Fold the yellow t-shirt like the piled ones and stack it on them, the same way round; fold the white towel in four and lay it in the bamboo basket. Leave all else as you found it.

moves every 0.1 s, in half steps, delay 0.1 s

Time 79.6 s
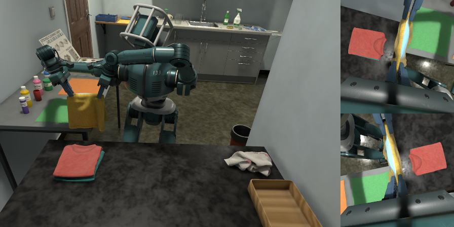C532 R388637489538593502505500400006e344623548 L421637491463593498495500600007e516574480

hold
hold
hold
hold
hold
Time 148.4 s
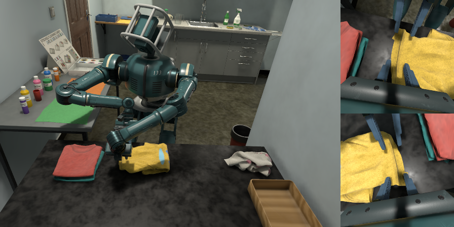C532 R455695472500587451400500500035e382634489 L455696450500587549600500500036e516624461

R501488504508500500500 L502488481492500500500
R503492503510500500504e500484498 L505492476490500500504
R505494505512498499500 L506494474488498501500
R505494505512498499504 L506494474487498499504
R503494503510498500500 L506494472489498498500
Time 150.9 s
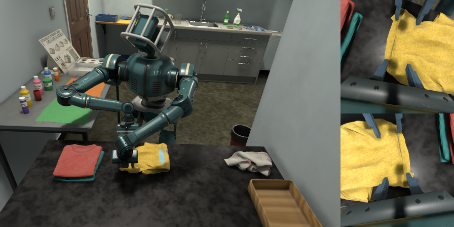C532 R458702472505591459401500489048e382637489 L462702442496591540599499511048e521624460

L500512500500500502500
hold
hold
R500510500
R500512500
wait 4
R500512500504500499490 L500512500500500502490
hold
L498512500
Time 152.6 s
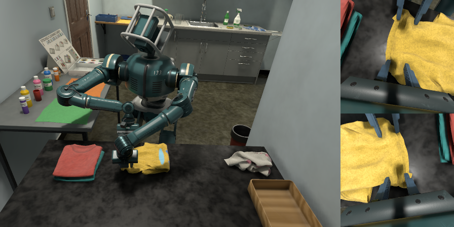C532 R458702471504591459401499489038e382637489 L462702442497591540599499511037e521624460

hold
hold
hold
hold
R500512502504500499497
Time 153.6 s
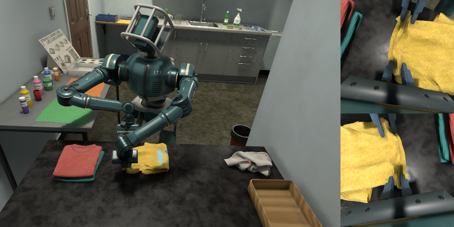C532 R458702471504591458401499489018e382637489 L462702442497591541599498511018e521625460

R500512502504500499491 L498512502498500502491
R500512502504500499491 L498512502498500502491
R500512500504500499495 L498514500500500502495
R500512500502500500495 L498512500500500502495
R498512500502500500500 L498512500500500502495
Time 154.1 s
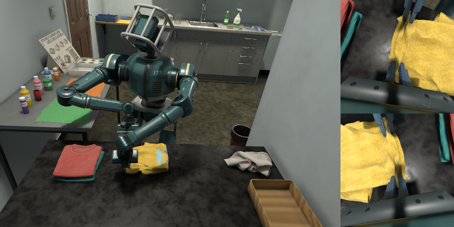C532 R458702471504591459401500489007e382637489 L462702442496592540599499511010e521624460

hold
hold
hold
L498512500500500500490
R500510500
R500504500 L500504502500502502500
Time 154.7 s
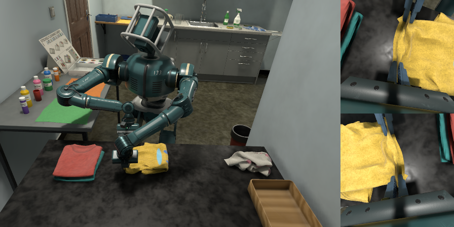C532 R458702471504591459401500489007e382637489 L462702442496591540599499511005e521625460

R502496502502502500500e503488495 L502498502
R504488501e505488495 L502492502
R504484501 L502486502500502500500
R502482502500502500500 L502482500
R504478501 L502478500500502500500
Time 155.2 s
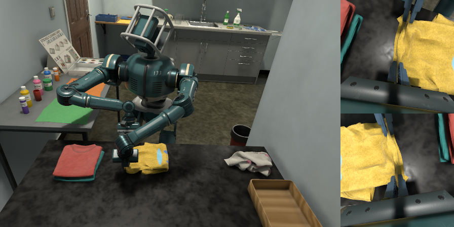C532 R459700472504591460401500490007e383635488 L462700442496591541599500510005e523623459

R510470500500504500500 L508470500500502500500
R516464500500504500500 L513464501500504500500
R518460500500504500500 L513460501500506500500e511466502
R519460502500504500500 L513458501500506500500e513470501
R518460500500506500500 L513458501500504500500e515474501
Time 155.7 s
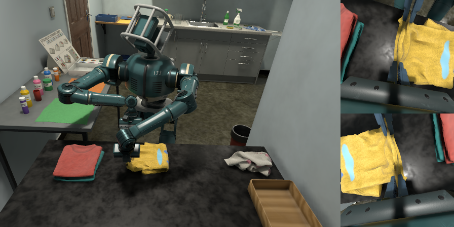C532 R463690472503591459400500493007e387630485 L465691442497591540600500506005e526616459

R518460500500506500500 L515460503500504500500e515474501
R519460502500504502500 L515460501500506500500
R519460502500506500500 L515460501502506500500
R525462501500508500500 L518460500502508500500
R528462498500508500500 L520460499500508500500
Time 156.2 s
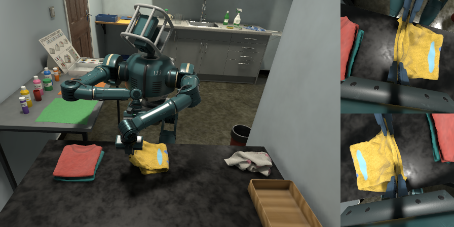C532 R467680472501591459400500497007e393626483 L468681442499591541600500502005e529611460

R532460497500508500500 L522460497500510500500
R532462497500510500500 L522462497500510500500
R532462497500510500500 L522462497500510500500
R529466500500508500500 L520466499500508500500
R516480500 L510480500
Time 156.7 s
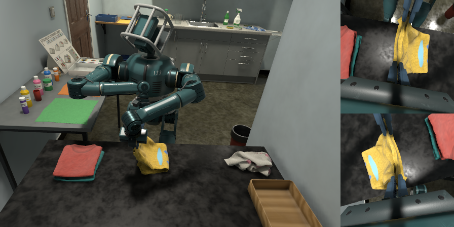C532 R475670471498592460400500506007e403621479 L474671441502591541600500494005e533605461

R504494499500502500500 L504494499500502500500
hold
L500502500
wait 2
R500502500
hold
R500502500
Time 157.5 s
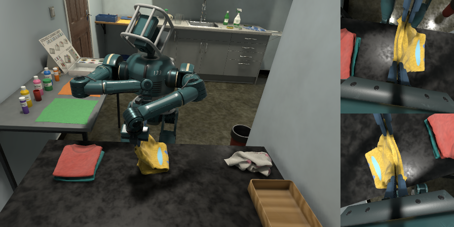C532 R477667471497592460400500508007e405619479 L475668441503591541600500492005e534604461

hold
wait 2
B500502501
B499506504
B499512507
B498518510
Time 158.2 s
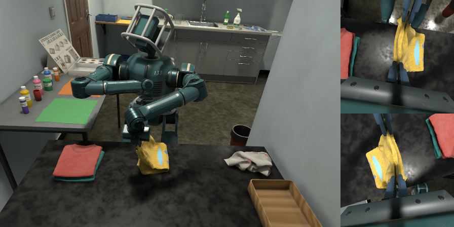C532 R480668471498592460400500507007e409619478 L478668441503591541600500493005e538604462

B497523513
B496528515
B496531517
B496534519
B496536520
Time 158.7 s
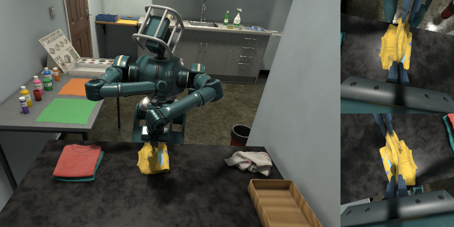C532 R498668471499592460400500502007e423619475 L497668441501591541600500498005e553604464

B495537521
B495537521
B495536521
B496534519
B496531517
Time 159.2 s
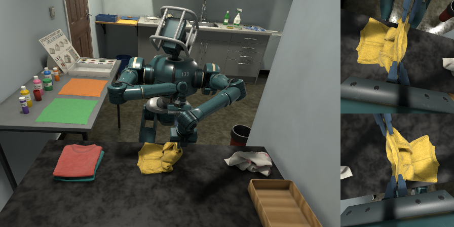C532 R526668472503592460400500494007e454619470 L528668442497591541600500506005e584604471

B497528515
B497524514
B498519511
B498513508
B499507504
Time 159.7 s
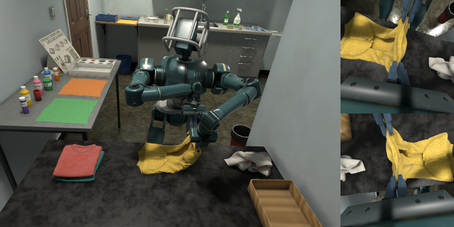C532 R541668474504592460401500489007e468619468 L545668444496591541599500510005e598604474

hold
hold
hold
hold
hold
hold
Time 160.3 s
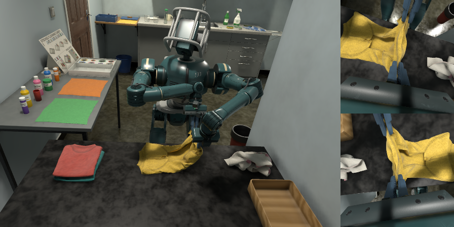C532 R543668474505592460401500489007e470619468 L546668444496591541599500511005e600604475

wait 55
R510512500498502502500 L508512500499502504500
R520524499499502506500 L516524500499502506500
R525532501500502508500 L522532499500502508500
R525530501500502508500 L522530499500502508500
R523530501497502507500 L520530499499502506500
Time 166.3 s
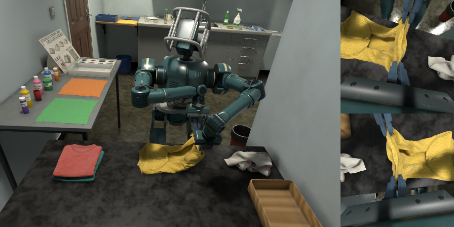C532 R546673474500592460401496490007e478621468 L549673444492591540599504509005e606608476

R525530501497502507500e540492505 L523530501499502506500
R525532501500504508500e543482507 L521530501498504509500
R525530501500504508500e541488507 L522530499498502509500
R523530503499502506500e539504508 L520530499500502508500
R523530501499502506500e541514509 L520530499499504506500
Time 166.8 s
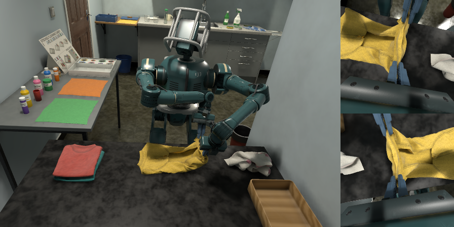C532 R552680475493591459401489493007e487620469 L554680445487591540599511507004e611611476

R523526501499502506500e539516510 L520528499499504506500
R523524501499502506500 L520526499499502506500
R521524501499502506500 L521524501500500508500
R521524501499502506500 L521522501500502508500
R523524501499502506500 L518524500499502506500
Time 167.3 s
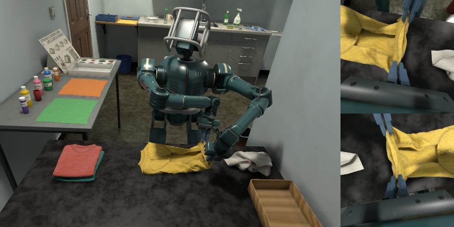C532 R559688475486590459402482495007e498624472 L560688445482590540598518505004e618617478

R523524501499502506500 L518524500499502506500
R523524501499502506500 L521524501499502506500
R521524501499502506500 L521524501499502506500
R521524501499502506500 L519524502499502506500
R521522501499500506500e526524515 L518522500499502506500
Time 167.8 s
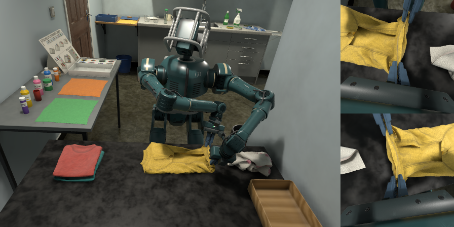C532 R564694475480589459403477497007e505627475 L565694445478589540597523503004e621620479

R515512501e514522509 L512514499
hold
R500500498
hold
hold
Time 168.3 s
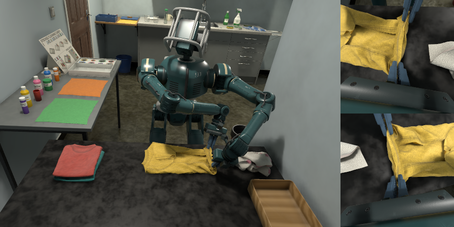C532 R567696475478588459403474497007e509631477 L568697445476588540597525503004e623622480

hold
hold
R498498500 L498498500
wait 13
R500500500500502500515 L500500500500500502517
R500502500 L500502500
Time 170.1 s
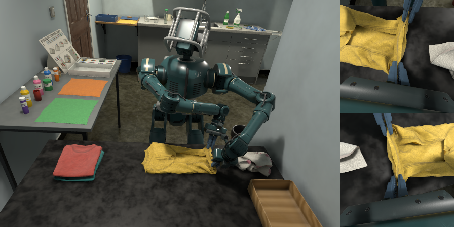C532 R566696475478588459403474498008e509631477 L567697445475588540597526503004e623622480

R502502500500500500516 L502502500500500500520
R504492499 L504492499500500498500
R504480501499500496503 L506480499499500496504e498480498
R505474503 L506474499499500494500
R505474503501500496500 L504474499501500494503
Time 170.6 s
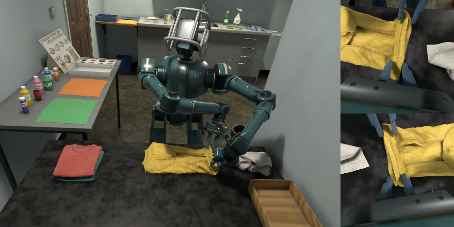C532 R567694475479588458403476498027e509630477 L568694445477589540597524503027e623621480

R507476503501500496500 L506474499501500496500
R504472501501500494504 L503472497501500496500
R493464504500500492500 L495464495498500492500
R481454506502500491500 L482454492498500490500
R475450508504500489500 L475448489497500488500
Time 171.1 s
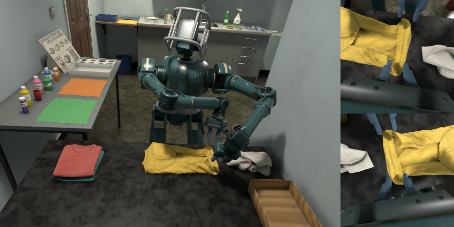C532 R566684476485590459402482498031e504625475 L567685444483590539598518502030e621614480

R475450508504500489500e457468483 L475448487497500488504
R473450508504502489500e462456488 L475450487497500488500
R475452508504502491503e463444492 L475452489498500490500
R485470506e479462497 L484470493
Re494486499
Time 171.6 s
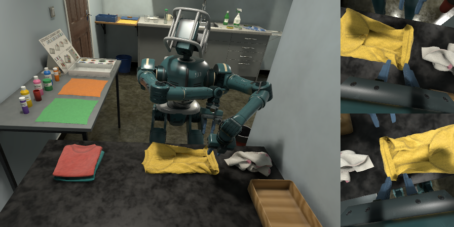C532 R560672478493592462400491498034e495614472 L561673441491592537600509502034e613608478

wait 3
R500500500
hold
hold
B500498500
B500493500
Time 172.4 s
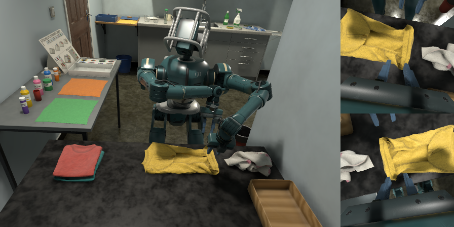C532 R560672478492592462400491498034e495614472 L561673441491592537600509502034e613608478

B501485500
L498498500 B501478500
B501472500
B501468499
B501466499
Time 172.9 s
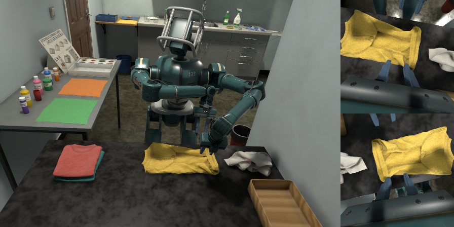C532 R550672478492592462400491498034e487614471 L551673440491592537600509502034e605608477

B501467500
B501470500
B501474500
B500480500
B500487500
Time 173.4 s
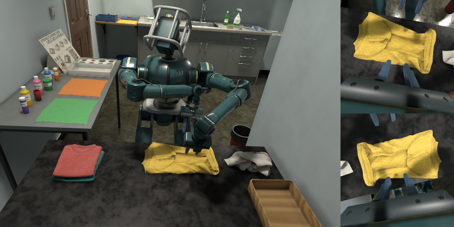C532 R533672476492592462400491498034e468614470 L534673439491592537600509502034e586608476

hold
hold
hold
hold
hold
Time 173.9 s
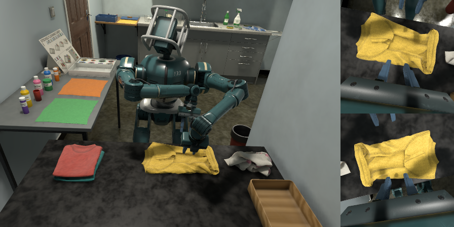C532 R532672477492592462400491498034e467614470 L533673439491592537600509502034e585608476

R473508498500502498500 L472508504502502498500
R446514496497502497497 L443516509503504497500
R431518493497504497500 L427518511503504495500
R433518495497504497500 L430518508503502495497
R435518494497504497500 L432518509503504495500
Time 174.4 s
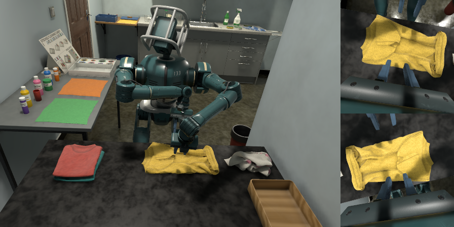C532 R520676476494592460400494501031e455615468 L520676441495592539600506500033e574610472

R435518494497504497500 L430518510503504497500
R435518494497504497500 L428518510502504498500
R435518494497504497500 L430520510501504496500e429510494
R433518493497504497500 L430518510503504495500
R433518495497504497500 L430518510503504495500
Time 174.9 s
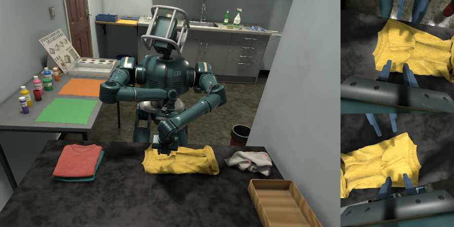C532 R504680474496591458400497504031e441617467 L503681443499591542600503496031e560613470

R435518494499502496500 L430518510503504497500
R439518495499502496500 L434518509503504497500
R455522494498504498500 L452524507
R478528495 L475530506
R488532494498502500500 L488532503500502500500
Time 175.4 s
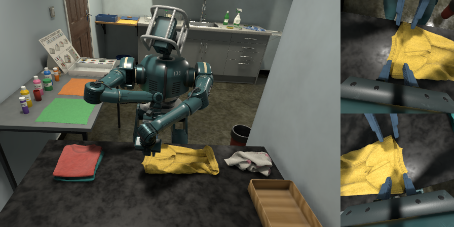C532 R490685473497590456400500507031e424620469 L488686446503590544600500493031e541620472

R488532494 L488532503
R487530495498502500500 L487532505502502500500
R489528496e496510501 L489530505
R495518497 L492518502
hold
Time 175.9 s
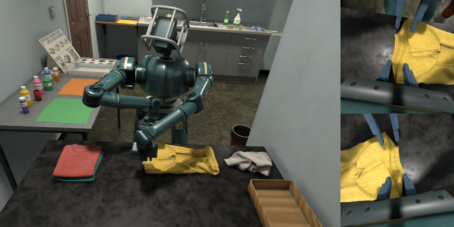C532 R487694471496589455400500508031e421625470 L485694447504589545600500492031e535627473

hold
hold
L500500500
hold
L502500500
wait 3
R505504503502500500504 L507506496498500500505
